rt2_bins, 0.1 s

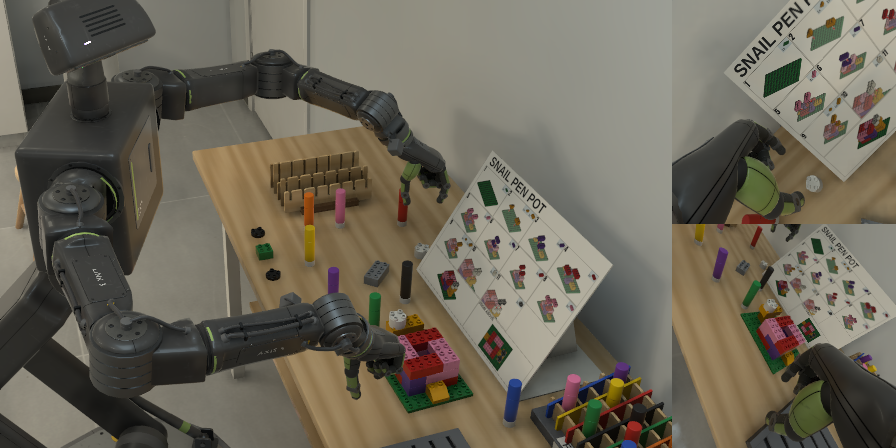R 506 -285 127, 1 -1 -100, 58 81 0, 27, tips 15 18 125, 15 76 125, 7 43 74, -10 40 66, -21 39 59. L 614 241 157, -1 0 -100, -99 -17 1, 35, tips 15 -12 125, 15 -81 125, 6 -44 74, -10 -40 66, -22 -39 60. Base. Camera 488 -1398 1143, -3 84 -54, 100 4 2

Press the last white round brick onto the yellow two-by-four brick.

0 128 128 128 128 128 128 184 128 128 128 128 128 128 128 128 128 128 128 128 128 128 128 129 133 112 128 127 127 163 128 128 128 128 128 128 128 128 128 128 128 128 128 128 128 128 128 128
